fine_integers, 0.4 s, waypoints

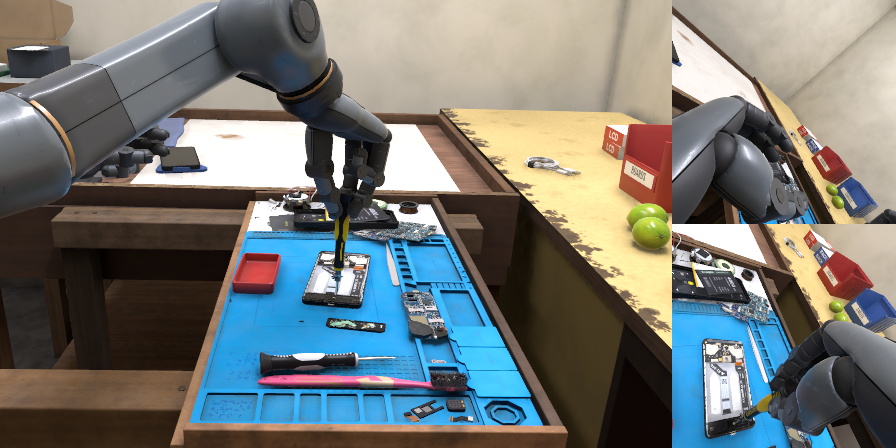R 731 -146 125, 2 -2 -100, 94 34 1, 3, tips 17 36 123, 24 57 125, 6 54 125, -14 43 56. L 548 23 160, 89 -45 -2, -45 -89 -5, 43, tips 17 -17 124, 26 -76 125, 6 -76 125, -13 -40 67. Camera 451 -746 353, 39 85 -36, 91 -40 3
73125,-14639,12486,17850,25525,-33,338,1667,3558,12295,2438,5696,12480,560,5397,12457,-1362,4342,5598,54843,2279,15984,19893,-5270,19657,4292,1670,-1689,12354,2622,-7641,12497,560,-7620,12477,-1311,-4028,6668

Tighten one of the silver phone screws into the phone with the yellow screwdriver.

73368,-14990,12336,27111,15321,-178,0,1790,4555,12006,2435,4968,12186,560,4907,12234,-1351,4346,5590,54903,2292,15953,19902,-5261,19651,4293,1682,-1697,12356,2609,-7647,12494,560,-7644,12484,-1321,-4038,6628
